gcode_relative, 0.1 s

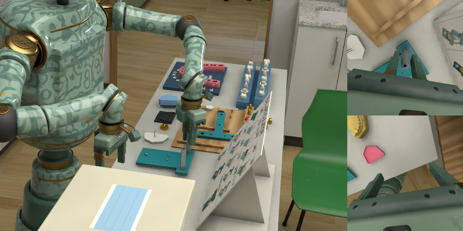R 381 -278 121, 0 0 -100, 0 -100 0, 110. L 477 80 67, 0 0 -100, 82 -57 0, 28. Base. Camera 1062 -1510 974, -34 83 -44, 92 40 4

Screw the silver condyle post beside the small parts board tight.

G4 P0
